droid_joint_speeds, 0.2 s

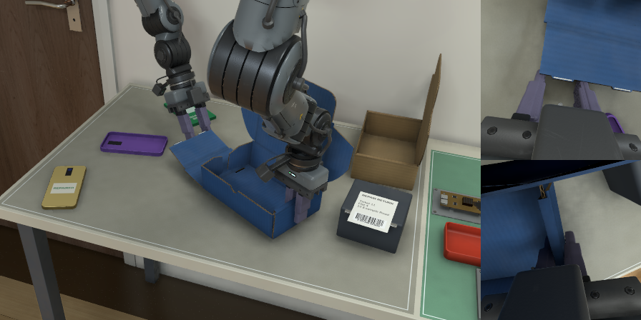R joints -19 3 -36 74 15 -55 9, 173 -73 841, 0 1 -100, 23 -97 -1, 13. L joints -14 46 -52 72 -19 2 -5, 128 282 839, 10 -46 -88, -97 -24 2, 40. Torso joints 762. Base. Camera -357 -735 1540, 42 71 -57, 87 -49 3

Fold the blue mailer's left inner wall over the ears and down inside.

[0.07, -0.06, 0.03, -0.22, -0.05, 0.13, 0.02, 0.90, -0.05, 0.06, 0.02, 0.20, 0.01, -0.12, 0.05, 0.57, 0.000, 0.000, 0.000, 0.00]
